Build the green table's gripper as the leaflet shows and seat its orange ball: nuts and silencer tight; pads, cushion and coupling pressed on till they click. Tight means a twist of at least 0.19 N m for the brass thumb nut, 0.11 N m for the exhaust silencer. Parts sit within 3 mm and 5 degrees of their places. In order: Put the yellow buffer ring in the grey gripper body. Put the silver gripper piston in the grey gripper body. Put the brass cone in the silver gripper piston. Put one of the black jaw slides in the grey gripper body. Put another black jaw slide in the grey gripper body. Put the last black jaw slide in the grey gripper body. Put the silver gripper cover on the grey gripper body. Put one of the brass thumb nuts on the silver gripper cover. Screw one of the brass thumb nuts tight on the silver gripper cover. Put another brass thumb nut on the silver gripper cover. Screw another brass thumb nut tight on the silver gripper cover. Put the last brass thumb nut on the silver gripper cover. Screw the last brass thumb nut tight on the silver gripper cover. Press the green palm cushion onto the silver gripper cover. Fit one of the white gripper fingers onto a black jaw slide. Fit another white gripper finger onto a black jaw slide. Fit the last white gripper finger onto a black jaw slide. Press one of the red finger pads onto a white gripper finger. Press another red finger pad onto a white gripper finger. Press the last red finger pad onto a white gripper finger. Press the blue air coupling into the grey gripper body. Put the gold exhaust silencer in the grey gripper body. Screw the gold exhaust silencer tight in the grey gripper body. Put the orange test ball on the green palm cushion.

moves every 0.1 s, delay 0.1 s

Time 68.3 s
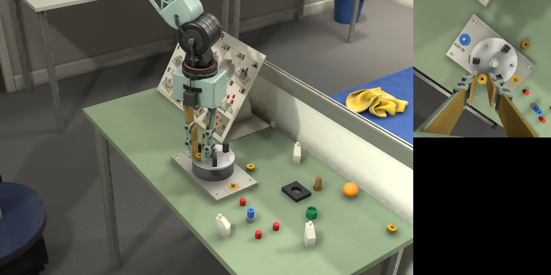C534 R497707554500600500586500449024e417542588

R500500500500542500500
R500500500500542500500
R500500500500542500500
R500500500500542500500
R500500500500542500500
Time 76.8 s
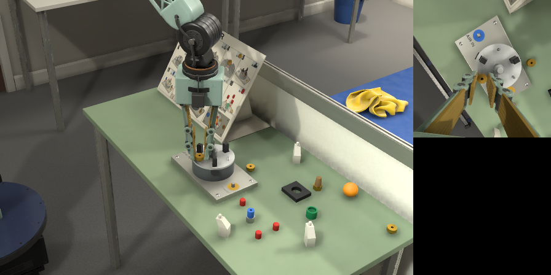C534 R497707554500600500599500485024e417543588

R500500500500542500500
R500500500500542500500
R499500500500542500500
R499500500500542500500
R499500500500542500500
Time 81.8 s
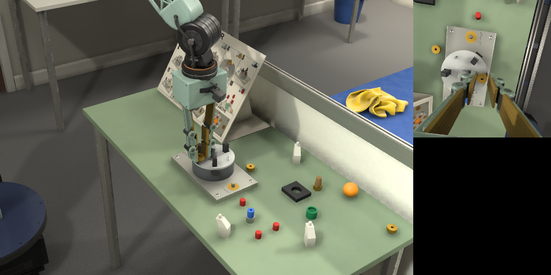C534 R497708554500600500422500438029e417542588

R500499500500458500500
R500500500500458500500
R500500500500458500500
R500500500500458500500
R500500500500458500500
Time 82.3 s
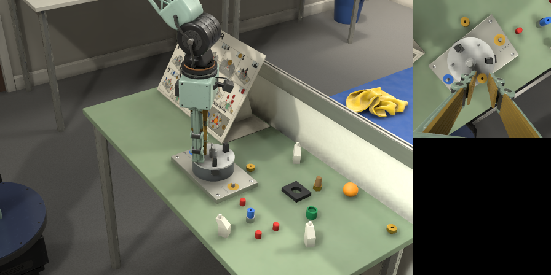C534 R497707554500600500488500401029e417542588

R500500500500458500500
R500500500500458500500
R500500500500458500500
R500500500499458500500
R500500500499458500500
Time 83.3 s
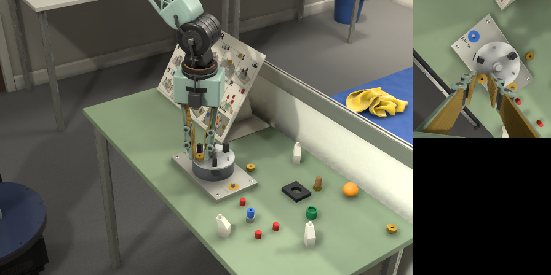C534 R497707554500600500599500487029e417542588

R500500500500458500500
R500500500500458500500
R500500500500458500500
R500500500500458500500
R500500500500461500500
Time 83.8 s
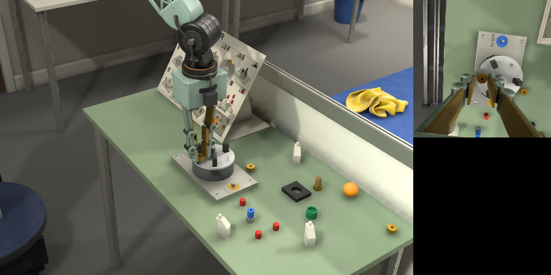C534 R497708554500600500580500560029e417542588

R500500500500475500500
hold
hold
R500500500500501500484
hold
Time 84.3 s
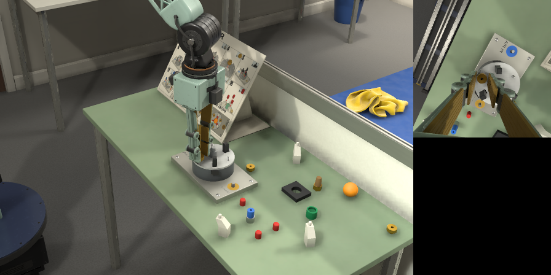C534 R497707554500600500558500581029e417542588

hold
hold
hold
hold
R500500500500517500500
R500500500500534500500
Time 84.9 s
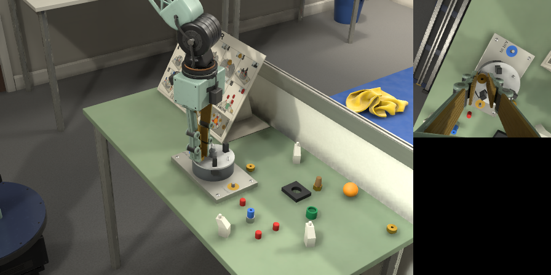C534 R496708554500600500560500580023e417543588

R500500500500542500500
R500500500500542500500
R500500500500542500500
R500500500500542500500
R500500500500542500500
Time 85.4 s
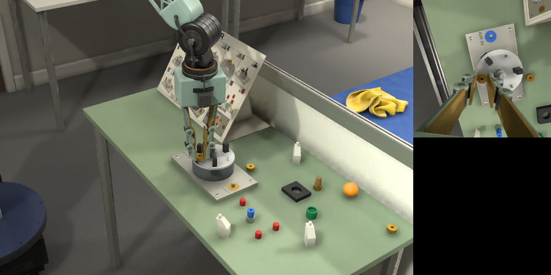C534 R497708554500600500599500516023e417543588

R500500500500542500500
R500500500500542500500
R500500500500542500500
R500500500500542500500
R500500500500543500500
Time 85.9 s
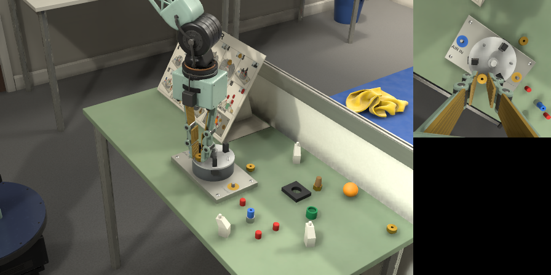C534 R497708554500600500582500442023e417543588

R499500500500543500500
R499500500500542500500
R499500500500542500500
R499500500500542500500
R499500500500542500500
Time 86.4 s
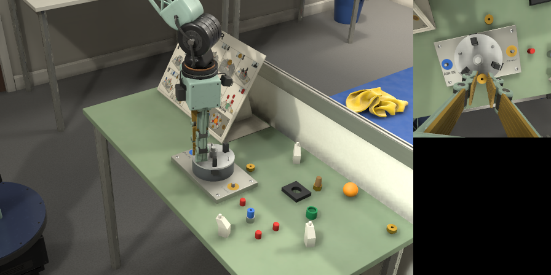C534 R497708554500600500517500401023e417543588

R499500500500542500500
R499500500500542500500
R499500500500542500500
R499500500500542500500
R500500500501542500500
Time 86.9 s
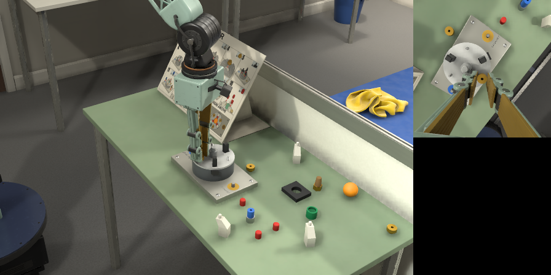C534 R497708554500600499443500418023e417542588

R500500500501542500500
R499500500501542500500
R499500501500542500500
R500500501500542500500
R500500501500542500500
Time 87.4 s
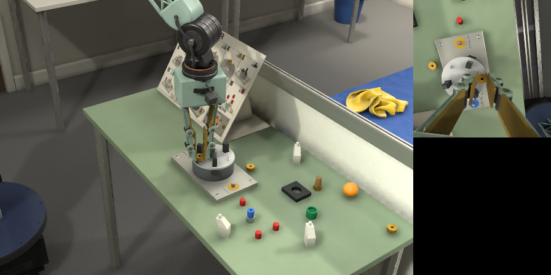C534 R497708554500600500402500482023e417543588

R500500500500542500500
R500500500500542500500
R500500500500542500500
R500500501500542500500
R500500501500542499500
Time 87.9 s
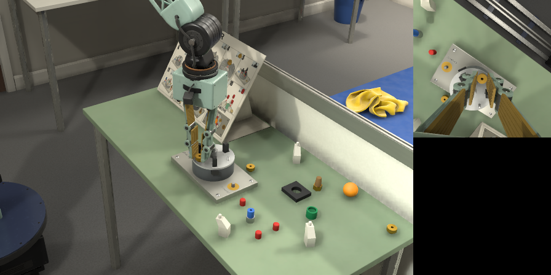C534 R497708554500600500417500556023e417543588

R500500500500542499500
R500500500500542500500
R500500500500542500500
R500500501500542500500
R500500500500542499500
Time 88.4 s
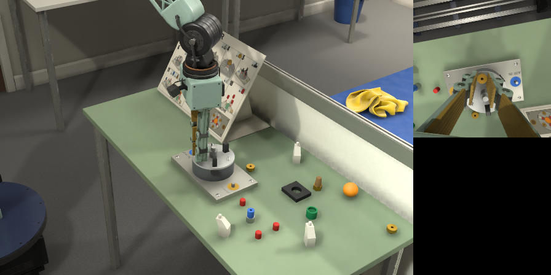C534 R496708554500600500480500598023e417543588

R500500500500533500510
R500500500500516500506
R500500500500504500500
hold
R500500500
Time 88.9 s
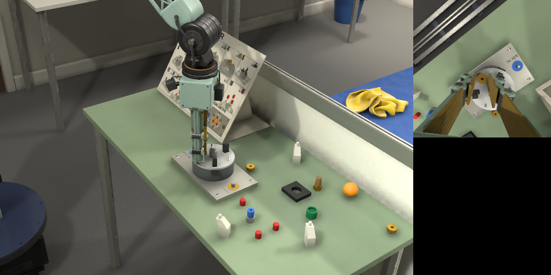C534 R496708554500600500518500598030e417543588

hold
R500500500500491500500
R500500500500474500500
R500500500500462500500
R500500500500458500500
R500500500500457500500
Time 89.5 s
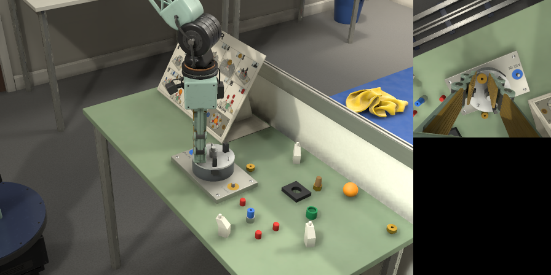C534 R496708554500600500486500599030e417543588

R500500500500457500500
R500500500500458500500
R500500500500458500500
R500500500500458500500
R500500500500458501500
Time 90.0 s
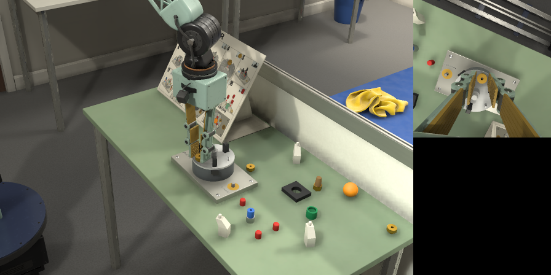C534 R497708554500600500420500560030e417542588

R500500500500458501500
R500500500500458500500
R500500500500458500500
R500500500500458500500
R500500500500458500500
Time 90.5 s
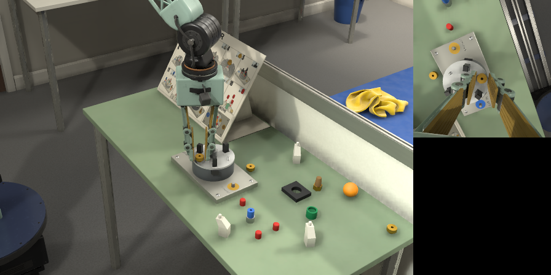C534 R496708554500600500401500487030e417543588

R500500500500458500500
R500500500500458500500
R500501500500458500500
R500500500500458500500
R500500500500458500500
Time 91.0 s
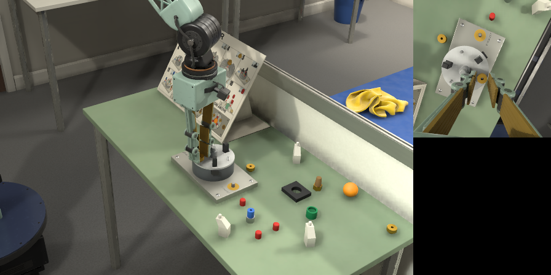C534 R497708554500600500439500421030e417543588

R500500500500458500500
R500500500500459500500
R500500500500458500500
R500500500500458500500
R500499500500458500500
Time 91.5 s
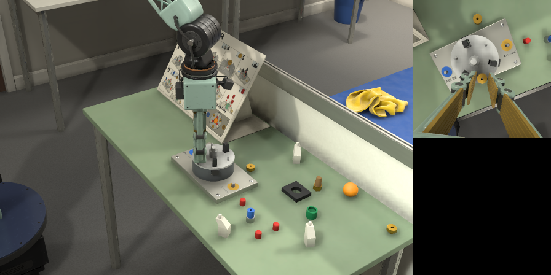C534 R497708554500600500512500401030e417543588

R500500500499458500500
R500500500499458500500
R500500501500458500500
R500500500500458500500
R500500500500458500500
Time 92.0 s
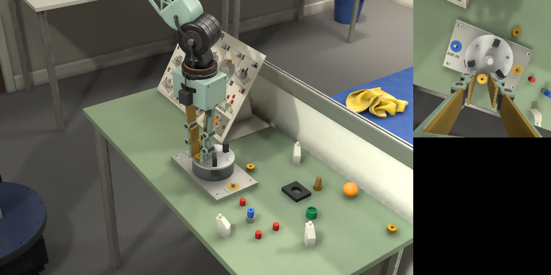C534 R497708554500600500578500438030e417543588

R500500500500458500500
R500500500500458500500
R500500500500458500500
R500500500500458500500
R500500500500458500500
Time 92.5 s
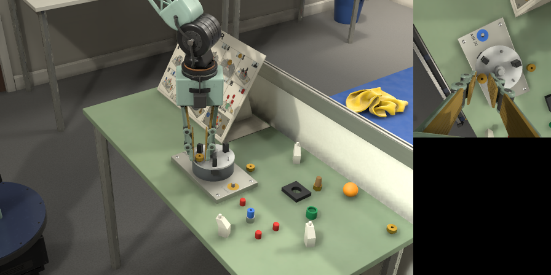C534 R497708554500600500599500510030e417543588

R500500500500458500500
R500500500500458500500
R500500500500461500500
R500500500500475500500
hold
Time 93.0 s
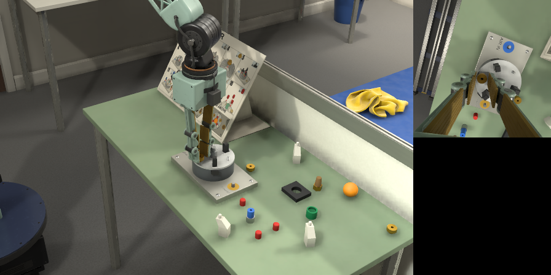C534 R497708554500600500565500576030e417543588

hold
R500500500500501500484
hold
hold
hold
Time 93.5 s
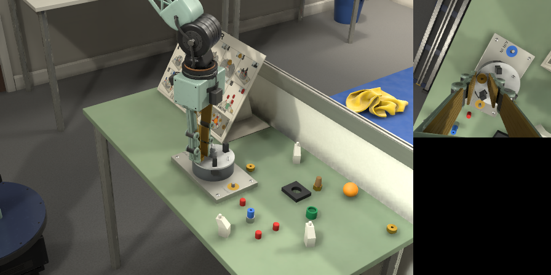C534 R497708554500600500558500581026e417543588

hold
hold
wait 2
R500500500500517500500
R500500500500535500500
R500500500500542500500
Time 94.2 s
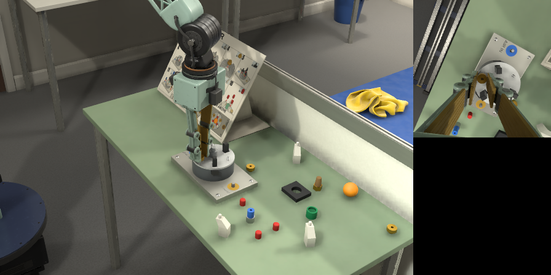C534 R496708554500600500565500576023e417543588

R500500500500542500500
R500500500500542500500
R500500500500542500500
R500500500500542500500
R500500500500542500500
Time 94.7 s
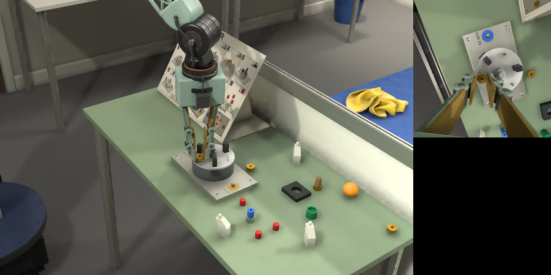C534 R497708554500600500600500508023e417543588

R500500500500542500500
R500500500500542500500
R500500500500542500500
R500500500500542500500
R499500500500542500500
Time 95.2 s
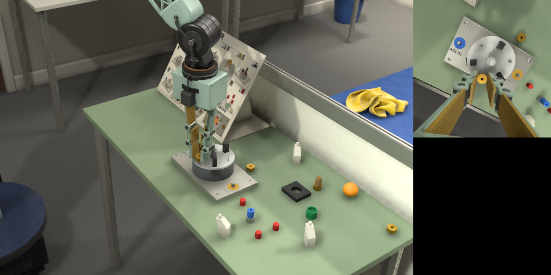C534 R497708554500600500571500430023e417543588

R499500500500542500500
R499500500500542500500
R499500500500542500500
R499500500500542500500
R499500500500542500500
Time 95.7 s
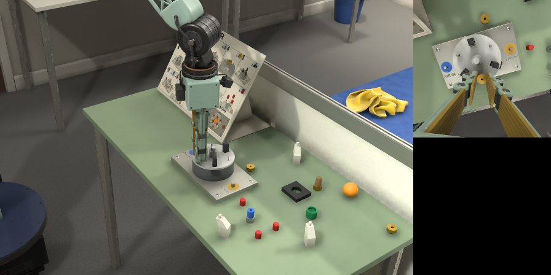C534 R497708554500600500509500400023e417543588

R499500500500542500500
R499500500500542500500
R499500500500542500500
R499500500501543500500
R499500501501542500500
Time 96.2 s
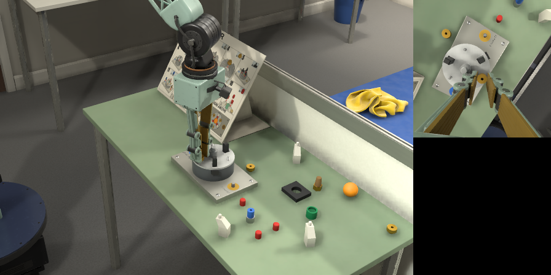C534 R497708554500600499437500422023e417543588

R499500501500542500500
R500500501500542500500
R500500500500542500500
R500500500501542500500
R500500500501542500500
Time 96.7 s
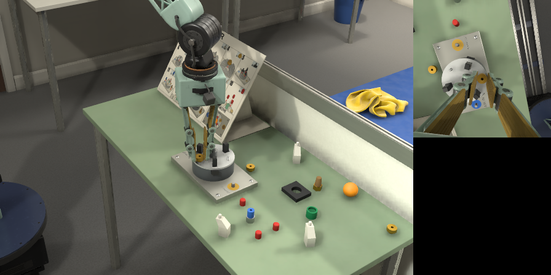C534 R497708554500600499401500489023e417543588

R500500501500542500500
R500500501500542500500
R500500501500542500500
R500500500501542499500
R500500500500542499500
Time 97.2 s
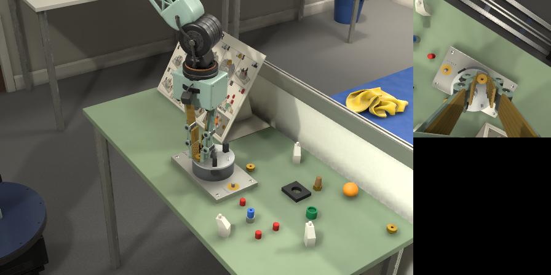C534 R497708554499600500422500562023e417543588

R500500500500542500500
R500500501500542500500
R500500501500542500500
R500500500500542499500
R500500500500533500510
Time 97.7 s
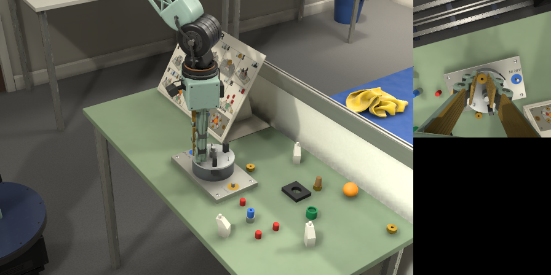C534 R496708554500600500488500599023e417543588

R500500500500516500506
R500500500500504500500
hold
hold
hold
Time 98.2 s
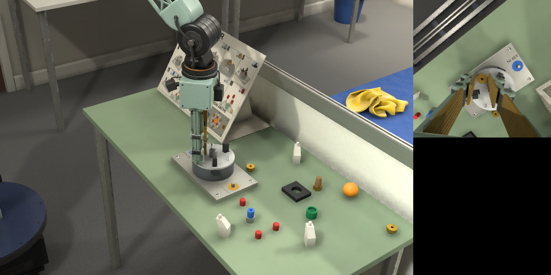C534 R496708554500600500518500598030e417543588

R500500500500491500500
R500500500500475500500
R500500500500462500500
R500500500500458500500
R500500500500458500500
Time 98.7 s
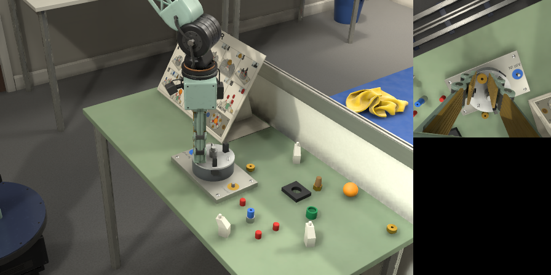C534 R496708554500600500487500599029e417543588

R500500500500459500500
R500500500500459500500
R500500500500459500500
R500500500500459500500
R500500500500459500500
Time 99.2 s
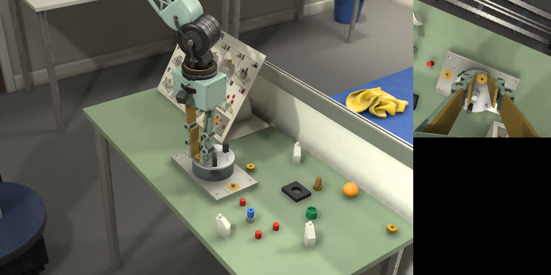C534 R497708554500600500422500562029e417543588

R500500500500459500500
R500500500500459500500
R500500500500458500500
R500500500500458500500
R500500500500459500500
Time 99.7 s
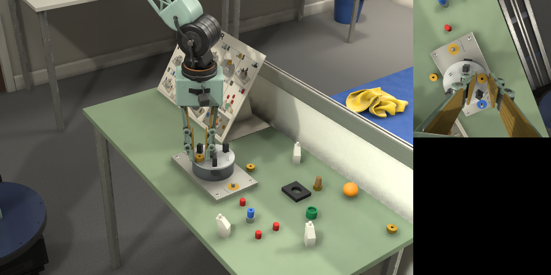C534 R497708554500600500400500490029e417543588

R500500500499459500500
R500500500499459500500
R500500501500459500500
R500500500500459501500
R500500500500459501500
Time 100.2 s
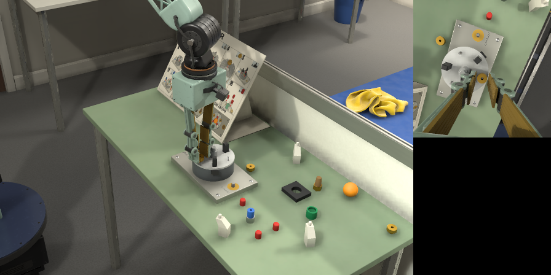C534 R497708554500600500435500424029e417543588

R500500500500459500500
R500500500500459500500
R500500500500461500500
R500500500500475500500
hold
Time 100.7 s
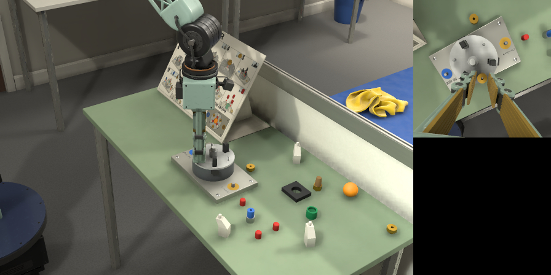C534 R497708554500600500504500400029e417543588

hold
R500500500500501500484
hold
hold
hold
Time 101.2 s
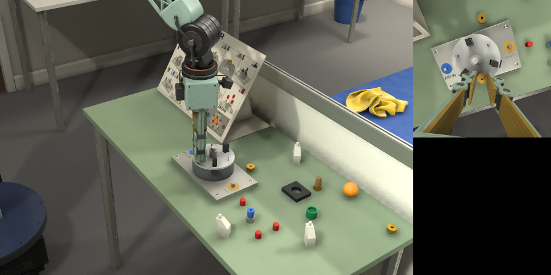C534 R496708554500600500512500401025e417543588

hold
hold
R501500500500517500500
R501500500500534500500
R500500500500541500500
